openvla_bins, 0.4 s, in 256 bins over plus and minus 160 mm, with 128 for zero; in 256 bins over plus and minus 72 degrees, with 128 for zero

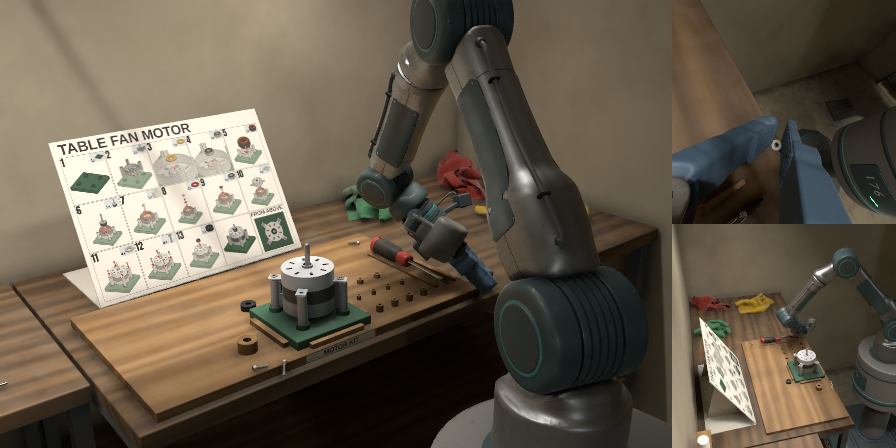R 257 102 1294, 70 71 6, -15 22 -96, 10. Base. Camera 579, -2 -94 -35

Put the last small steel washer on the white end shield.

129 123 126 128 128 128 22 128 128 128
